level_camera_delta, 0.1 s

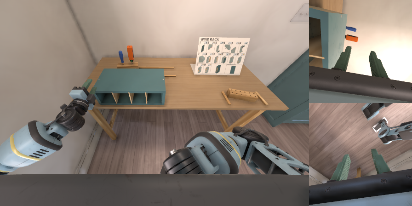R 62 468 28, -1 100 -1, -43 -1 -90, 50. L -328 352 417, -1 0 100, 1 -100 0, 42. Base. Head 0 50. Camera 572, 0 77 64, 100 0 0

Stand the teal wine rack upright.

L500552500500500500503
